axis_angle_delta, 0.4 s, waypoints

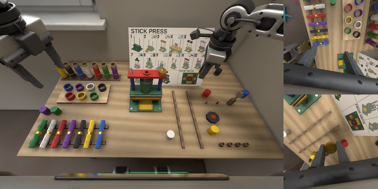R 459 -250 200, 0 0 -100, 93 -37 0, 29. L 344 259 309, -1 0 -100, 94 -33 -1, 70. Base. Head 0 55. Camera 112 0 538, 57 0 -82, 0 -100 0

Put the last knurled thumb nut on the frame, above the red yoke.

right position: -0.9 13.4 6.4; rotation: 0.02 -0.02 1.00 6.0; gripper: 1.8
left position: 0.0 0.0 0.0
